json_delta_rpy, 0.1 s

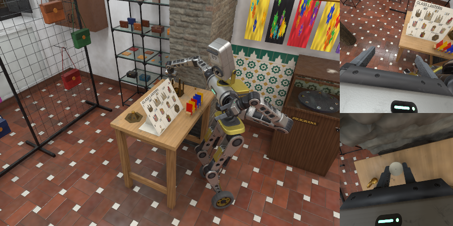R 234 -748 57, -26 -30 -92, -76 65 0, 33. L 205 335 406, 66 -41 -63, -58 -81 -9, 110. Base. Camera 713 1359 1223, -17 -79 -59, -98 21 -1

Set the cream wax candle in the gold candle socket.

{"right": {"position": {"x": -0.1, "y": 0.1, "z": 16.7}, "rotation": {"roll": 0.0, "pitch": 0.0, "yaw": 1.0}, "grip": 0.21}}
